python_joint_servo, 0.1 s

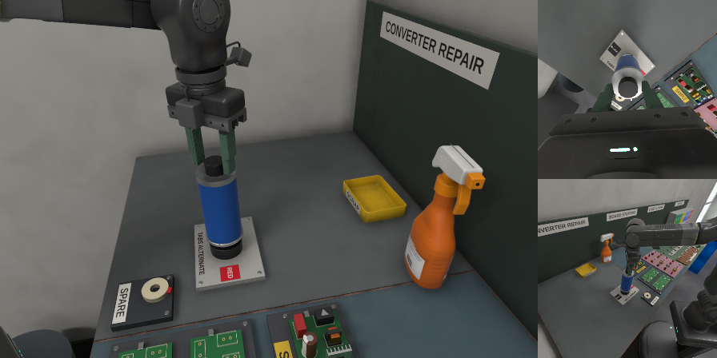R joints 5 23 80 0 77 164, 516 -105 1139, 0 0 -100, 18 -98 0, 51. Torso joints 498. Base. Camera 212 -501 1434, 61 56 -56, 66 -75 -4
arm.servo_j([0.088, 0.405, 1.394, 0.002, 1.345, 2.869])
arm.gripper.move(0.051)
torso.move(0.498)
base.move(0.000, 0.000, 0.000)

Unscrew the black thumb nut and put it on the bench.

arm.servo_j([0.088, 0.401, 1.399, 0.002, 1.337, 2.869])
arm.gripper.move(0.011)
